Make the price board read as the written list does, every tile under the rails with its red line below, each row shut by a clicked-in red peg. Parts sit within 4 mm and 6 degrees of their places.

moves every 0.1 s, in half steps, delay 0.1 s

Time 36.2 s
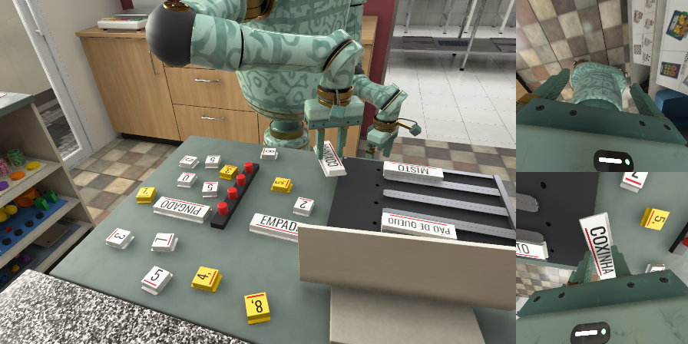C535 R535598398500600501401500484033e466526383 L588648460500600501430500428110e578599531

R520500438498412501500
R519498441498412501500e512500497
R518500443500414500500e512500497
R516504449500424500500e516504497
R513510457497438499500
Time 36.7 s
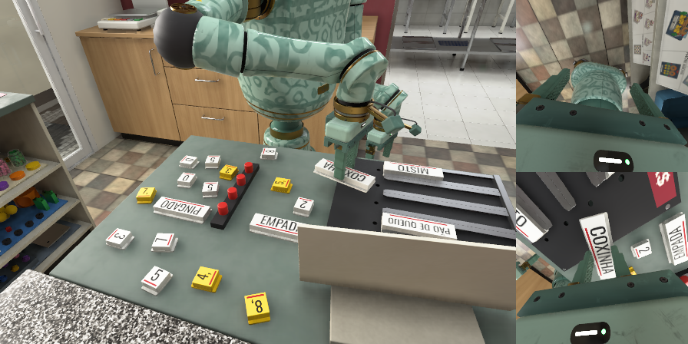C535 R540599382499600501441500419033e469527383 L588648460500600501430500428110e578599531

R509512472497456499500
R505510482498474501500
R501506493500488500500
hold
hold
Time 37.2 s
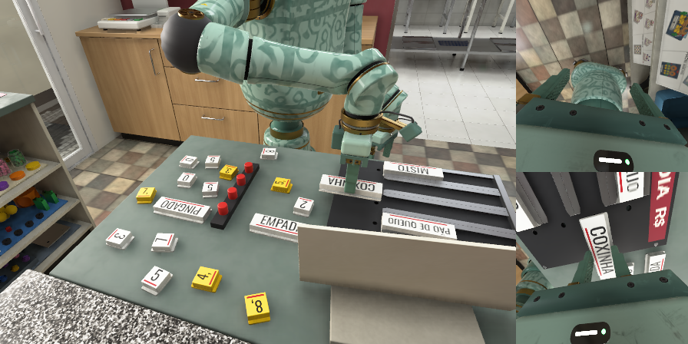C535 R541601376499600500467500406033e472529382 L588648460500600501430500428110e578599531

hold
hold
R502506499
R505516497
R506524499
R504526500497500499500
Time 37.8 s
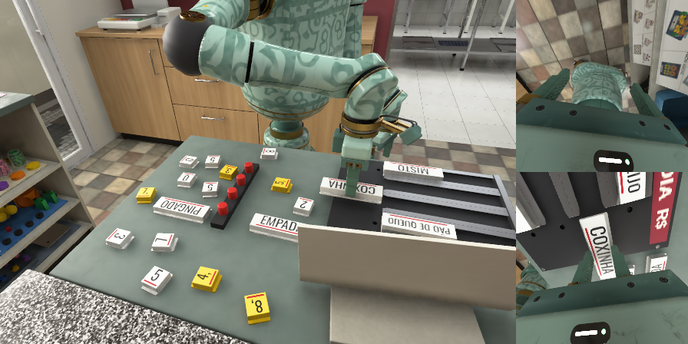C535 R542604376499600500467500406033e472530382 L588648460500600501430500428110e578599531

R501518502
R502510499
R510504498
R521502493
R542502485
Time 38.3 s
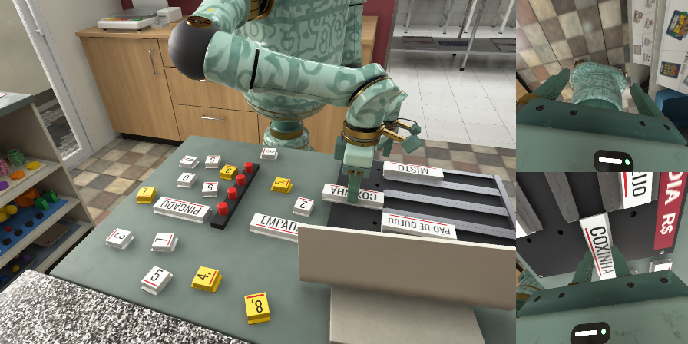C535 R544607376499600500467499406033e474532382 L588648460500600500430500428110e578599531

R559502479
R572502475
R578502473
R580502472
R576502474
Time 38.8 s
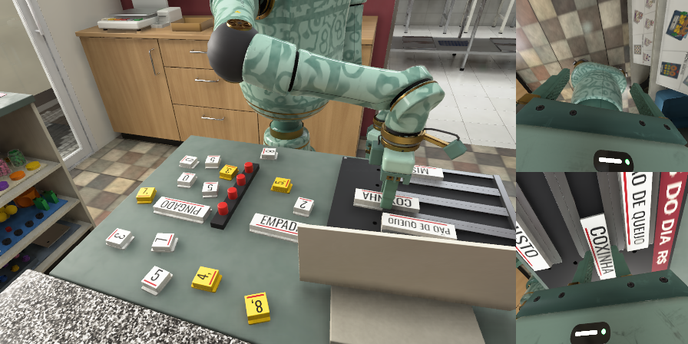C535 R560607370499600500467500406033e489534381 L588648460500600501430500428110e578599531

R559502479
R540502486
R519500493
R507500497499502498517
hold
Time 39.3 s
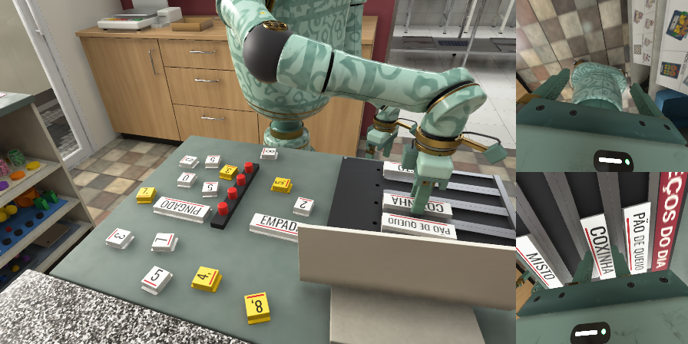C535 R571607366499600500467499406036e503535383 L588648460500600501430500428110e578599531

R500500500500500500500
hold
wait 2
R500480500
R496460502
R486454502
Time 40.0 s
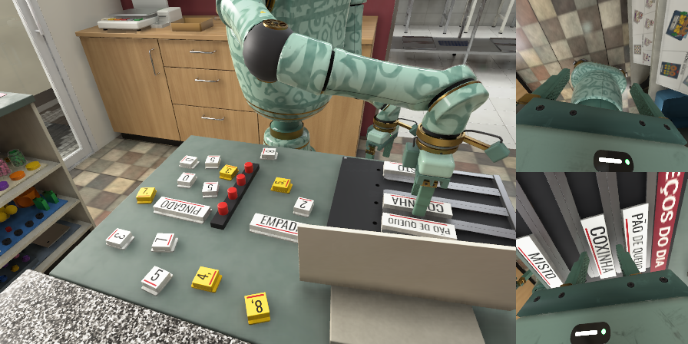C535 R572605366499600500466500406050e503535383 L588648460500600501430500428110e578599531

R466462503
R438478504
R410492506
R389500507e393488497
R377500511e379484505
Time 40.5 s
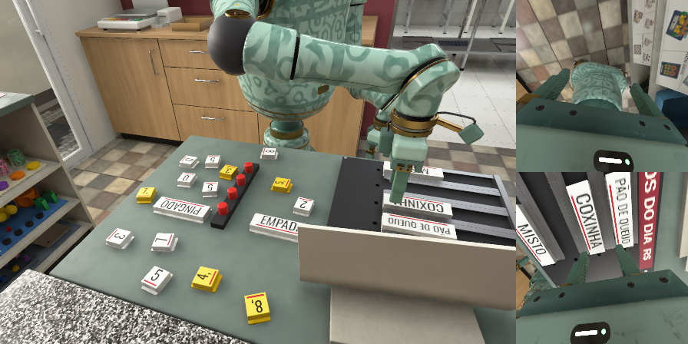C535 R557598367500600499466499406050e490530381 L588648460500600501430500428110e578599531

R373500511
R373500511
R373502511
R373502511
R372502509
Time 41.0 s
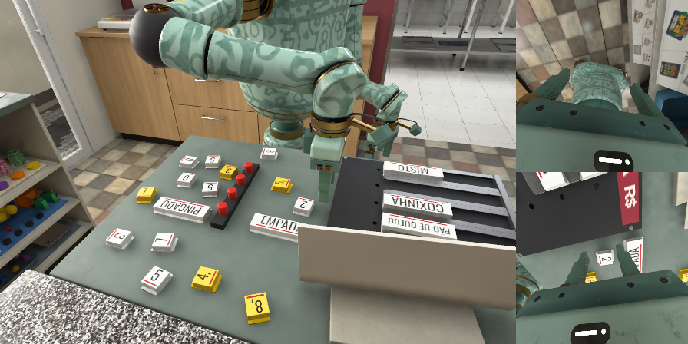C535 R524598369500600499466499406050e459527386 L588648460500600501430500428110e578599531

R373500511
R373500511
R373500511
R374500510
R374502510
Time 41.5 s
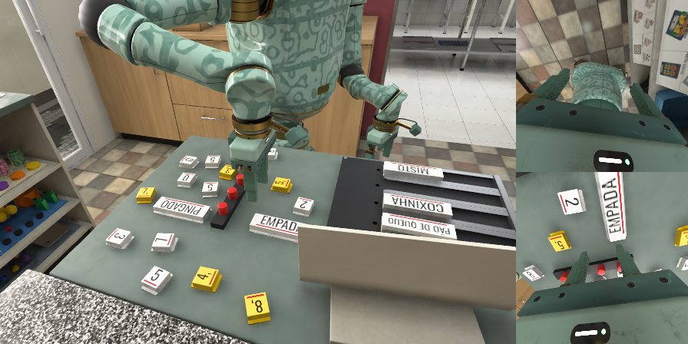C535 R491598372500600500466500406050e432523403 L588648460500600501430500428110e578599531

R374500510e435484588
R376500509e446490584
R390504509500500500500e459492574
R407508508e470494560
R438506504
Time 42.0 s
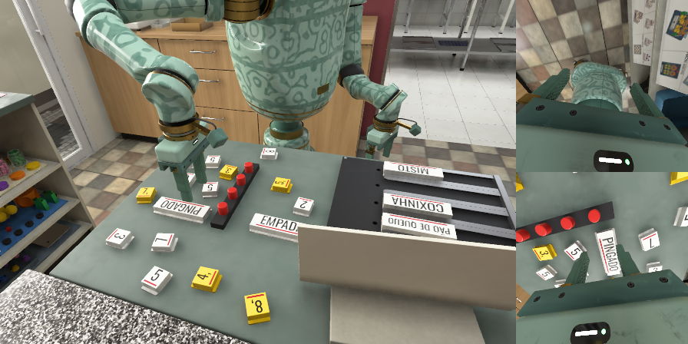C535 R460599374501600500467500406050e417518425 L588648460500600501430500428110e578599531

R461508502
R483504501
hold
hold
hold
R500516500
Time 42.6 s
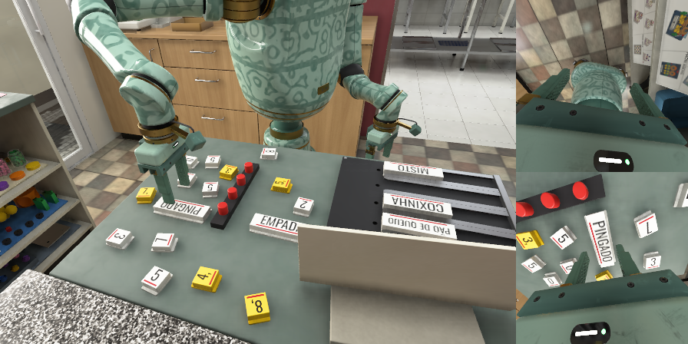C535 R453600375500600500466500406050e414518430 L588648460500600501430500428110e578599531

R502532499
R502540499
R500540500
R500532500500498500500
R500520500500498500460
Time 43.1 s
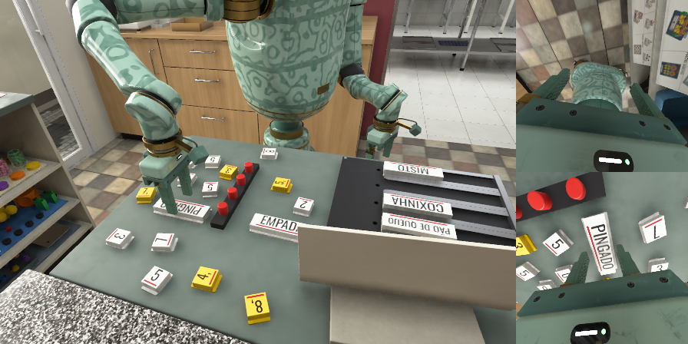C535 R453608375500600500466500406050e416519427 L588648460500600501430500428110e578599531

R500508500500500500460
R501504502500500500460e500508500
R501502502500500500490
R501502502500500500490
R500502500500500500490
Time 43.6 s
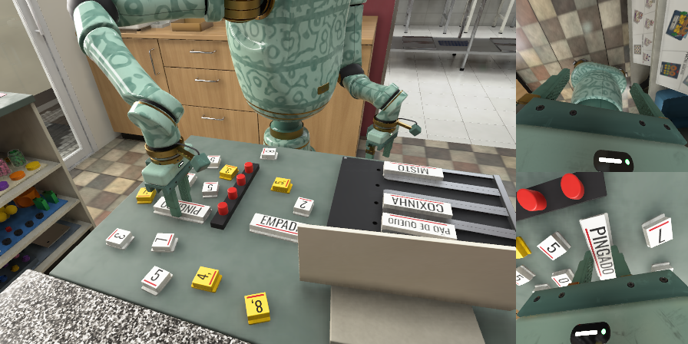C535 R453611375500600500467500406033e416521426 L588648460500600501430500428110e578599531

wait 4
R500482500
R503462501
R513450505
R532452507
R563462513e508498483
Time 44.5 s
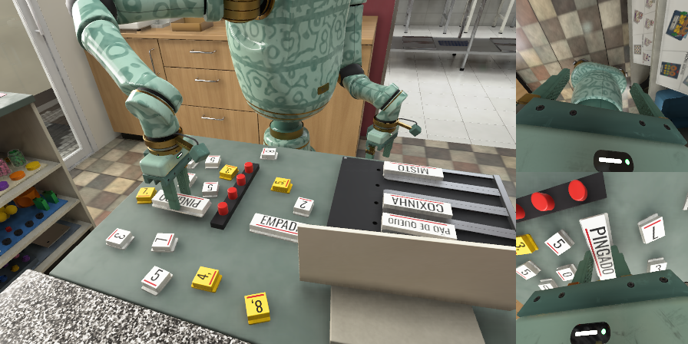C535 R454604375500600500467500406033e415519428 L588648460500600501430500428110e578599531

R591474515e519502460
R610486519e530508442
R621496523e542512428
R625498523
R627498523
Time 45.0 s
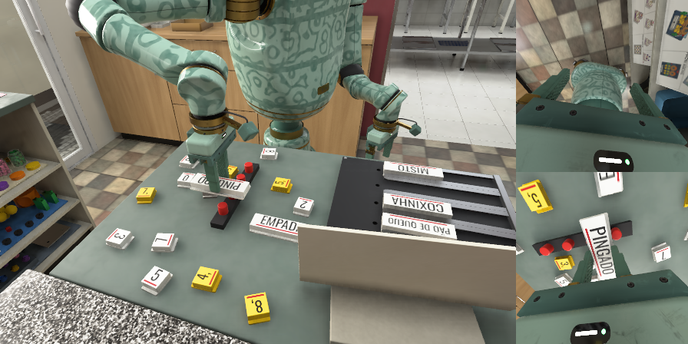C535 R478599379499600500467500406033e421520417 L588648460500600501430500428110e578599531

R625500523
R627500523
R625498523
R625498523
R625498523e615516438
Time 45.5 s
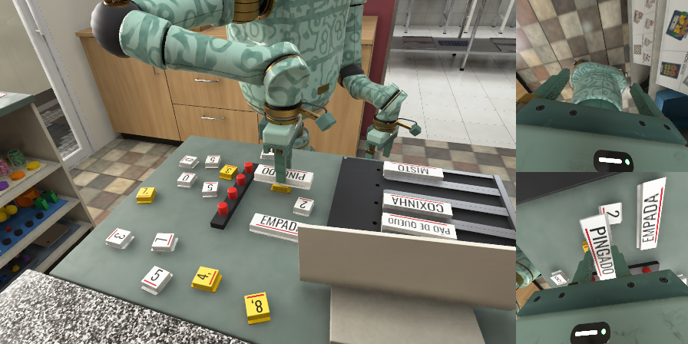C535 R511599385499600500467500406033e442525395 L588648460500600501430500428110e578599531

R623500522
R609504520
R590510518
R565512512
R538510507
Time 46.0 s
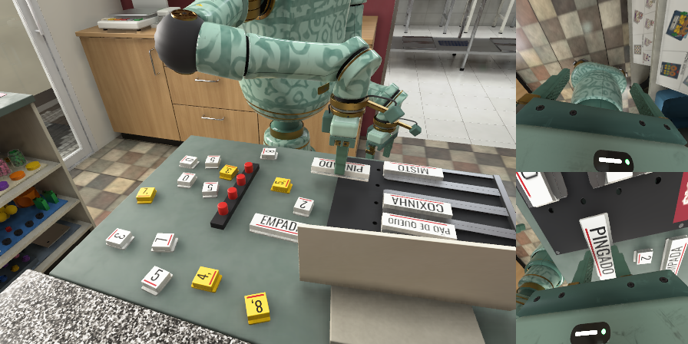C535 R541600390499600500467500406033e471530383 L588648460500600501430500428110e578599531

R517506503
hold
hold
hold
hold
R499508498
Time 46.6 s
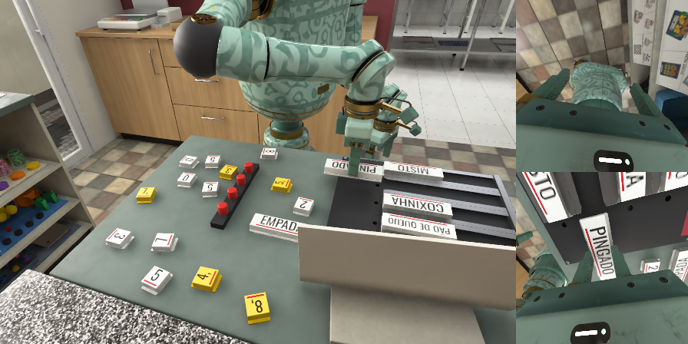C535 R546601391500600500467500406033e476531382 L588648460500600501430500428110e578599531

R501518497
R504524498
R504524498
R502520499
R502512499
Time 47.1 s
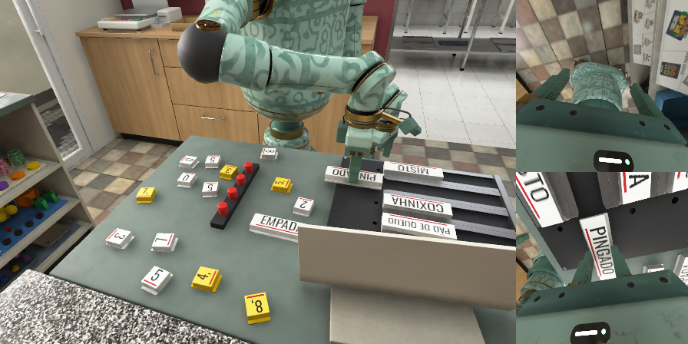C535 R547607390499600500467500405033e477533382 L588648460500600501430500428110e578599531

R508504498
R519502493
R542502485
R559502479
R572502475
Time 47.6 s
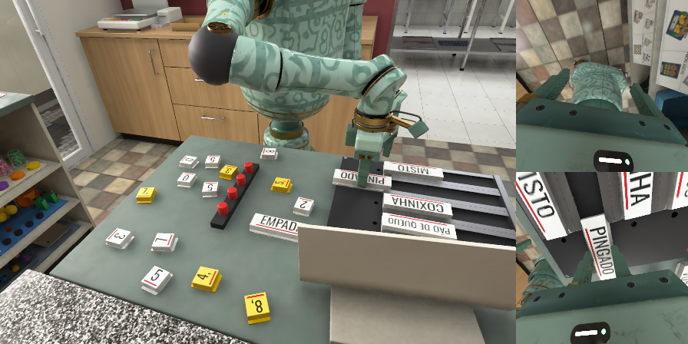C535 R553607388499600500467500405033e482534382 L588648460500600501430500428110e578599531

R578502473
R580502472
R576502474
R561502479
R540502486
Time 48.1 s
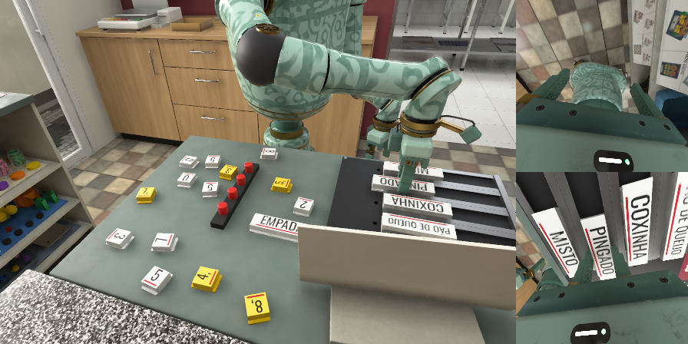C535 R572608381500600500467500405033e500536383 L588648460500600501430500428110e578599531

R519502493
R505502497500500500517
hold
hold
hold
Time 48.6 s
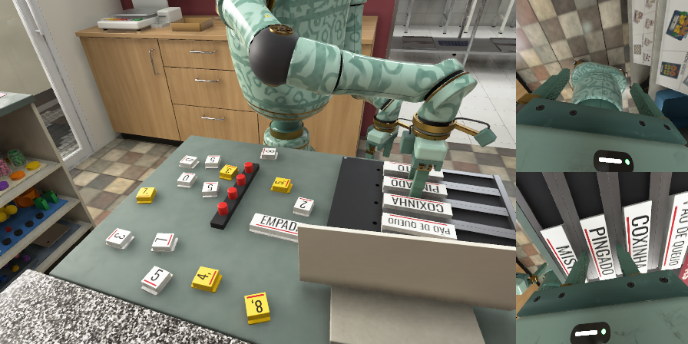C535 R576608380499600500467500405050e506537384 L588648460500600501430500428110e578599531

hold
hold
R500478500
R497460499500502500500
R487454495500506500500
R472460487500512500500
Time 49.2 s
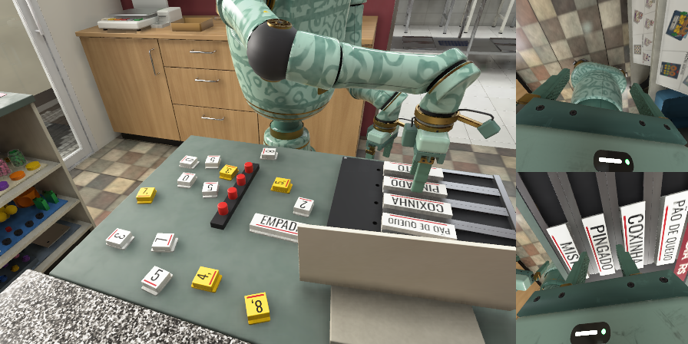C535 R576603380500600500466500406050e505535384 L588648460500600501430500428110e578599531

R446476474500522500500
R421492464500532500500
R403500457502540499500
R393500450502544499500
R390500448501546502500
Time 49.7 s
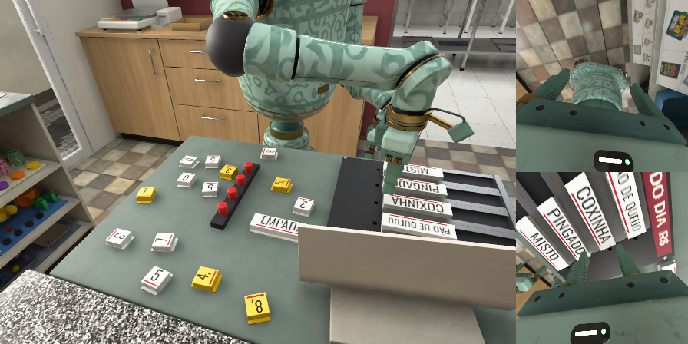C535 R557599371500600500443500418050e489530381 L588648460500600501430500428110e578599531

R391500449501546502500
R389500450501546502500e412484514
R389500450500546500500
R390498448500546500500
R390500448500546500500
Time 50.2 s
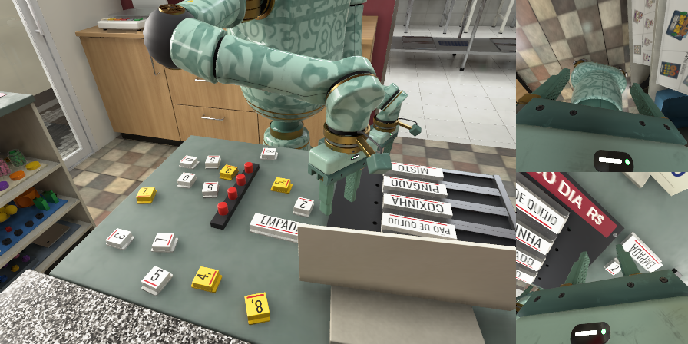C535 R528599358500600500414500449050e465527384 L588648460500600501430500428110e578599531

R390500448501546502500
R389500450501546502500
R388498448500544500500
R391500449500544500500
R391500449500546500500
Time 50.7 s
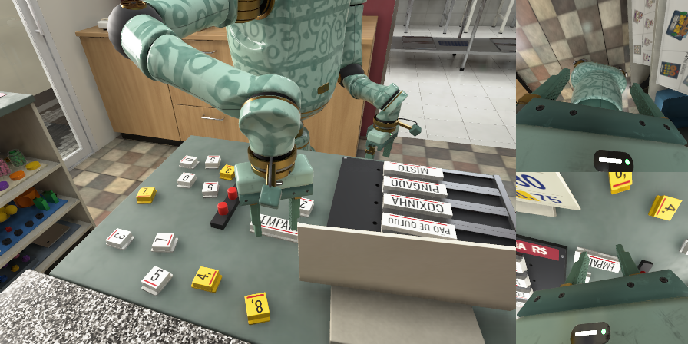C535 R499599344501600501401501488050e448526391 L588648460500600501430500428110e578599531

R393500450498546501500
R405502456498540501500
R419506463499532503500
R446508474501522502500
R468506484500514500500
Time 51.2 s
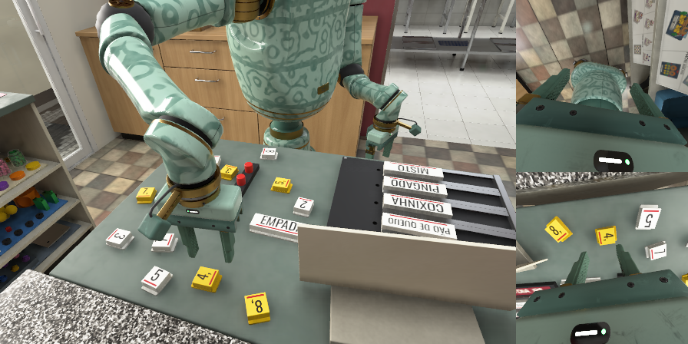C535 R474600333500600501403500524050e442525395 L588648460500600501430500428110e578599531

R486504493
R495500498498502501500
hold
hold
hold
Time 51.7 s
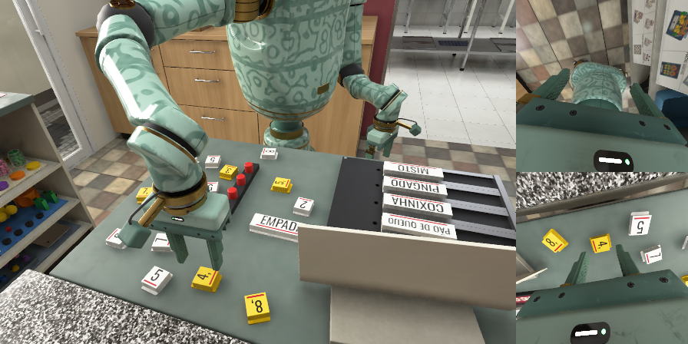C535 R471600331500600500404500528050e443525394 L588648460500600501430500428110e578599531

hold
R503514501
R504530500
R504542498
R502542499
R500530500
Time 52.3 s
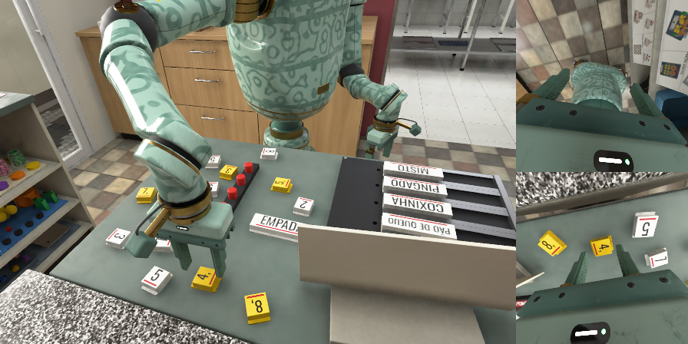C535 R472606331500600500404500528050e444527393 L588648460500600501430500428110e578599531

R501518502500498500460
R500508500500498500460
R500504500500500500462
hold
hold
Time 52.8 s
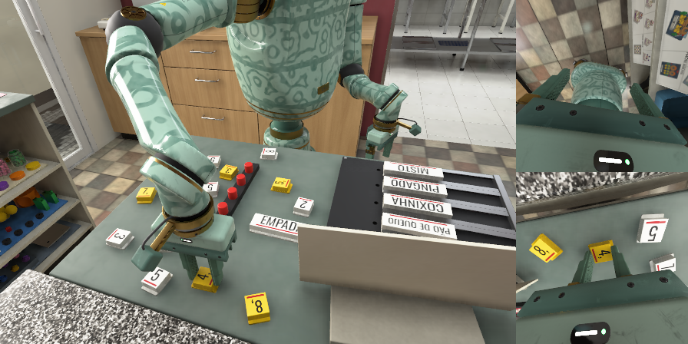C535 R472610331500600500404500527033e446528392 L588648460500600500430500428110e578599531

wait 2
R498484501
R501464502
R510450508500494500500
R526450519500486500500
R549460535500476500500
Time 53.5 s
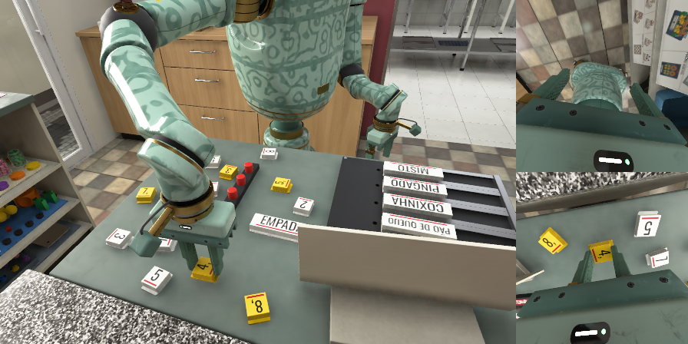C535 R474603332500600500403500524033e444527394 L588648460500600501430500428110e578599531

R571472549500464500500
R585484560500454500500
R595492566502450499500
R600498568502448499500e521498484
R603500569502448499500
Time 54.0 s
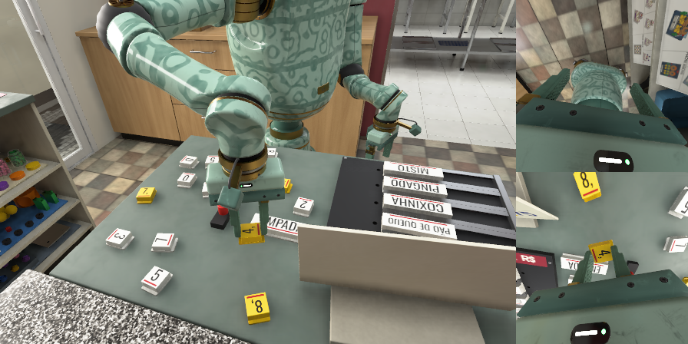C535 R494598346500600500401500488033e443525395 L588648460500600501430500428110e578599531

R603498569500448500500
R599500571501448502500
R601500570500448500500
R600500568502448499500
R600500568502448499500
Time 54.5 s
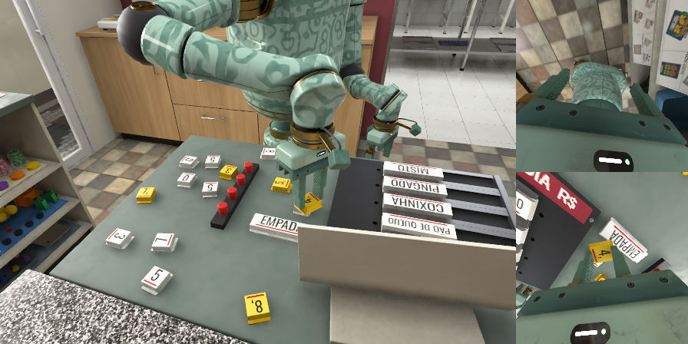C535 R521598364500600500418499443033e453526388 L588648460500600501430500428110e578599531

R600498568500448500500e578504473
R600498568500450500500
R599498566500450500500
R585504560500456500500
R569510549499464498500
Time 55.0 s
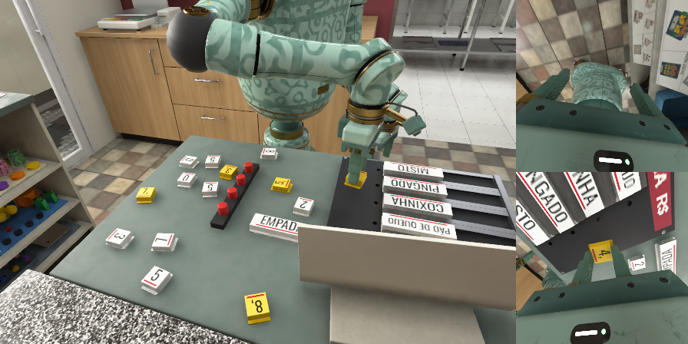C535 R547598381499600500452499412033e474528382 L588648460500600501430500428110e578599531

R549512535501474497500
R530512521502484499500
R514506511
hold
hold
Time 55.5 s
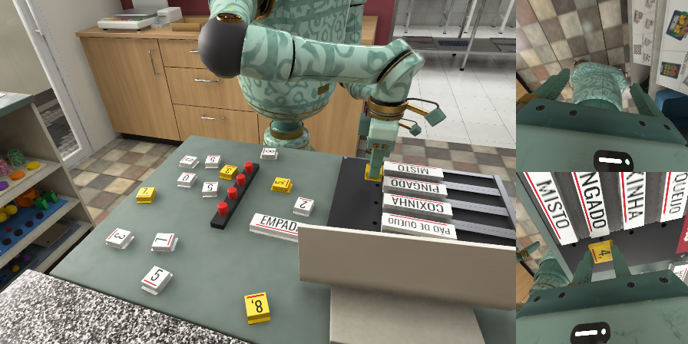C535 R557601388499600500467500405033e486531381 L588648460500600501430500428110e578599531

hold
hold
R501510497
R503518497
R503526497497498499500
R503526497
